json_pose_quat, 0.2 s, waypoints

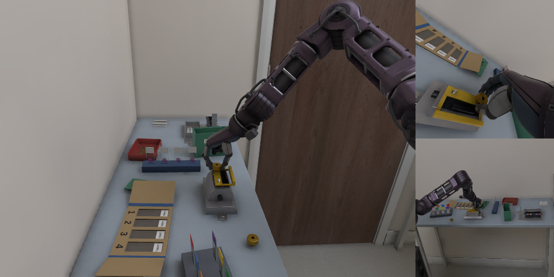R 427 -412 87, 0 0 -100, 95 -33 0, 17, tips 12 25 104, 21 55 105, 6 54 105, -8 35 47, -18 35 43. Base. Camera 518 272 476, -8 -91 -41, -100 8 3
{"arm": {"position": [0.427, -0.412, 0.087], "rotation": [0.002, -0.814, -0.580, -0.001], "gripper": 0.017, "thumb": [0.012, 0.025, 0.104], "index": [0.021, 0.055, 0.105], "middle": [0.006, 0.054, 0.105], "ring": [-0.008, 0.035, 0.047], "little": [-0.018, 0.035, 0.043]}, "base": [0.000, 0.000, 0.000]}

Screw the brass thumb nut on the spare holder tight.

{"arm": {"position": [0.429, -0.412, 0.088], "rotation": [0.001, -0.903, -0.430, 0.003], "gripper": 0.003, "thumb": [0.017, 0.054, 0.091], "index": [0.018, 0.040, 0.100], "middle": [0.004, 0.041, 0.099], "ring": [-0.008, 0.035, 0.048]}}
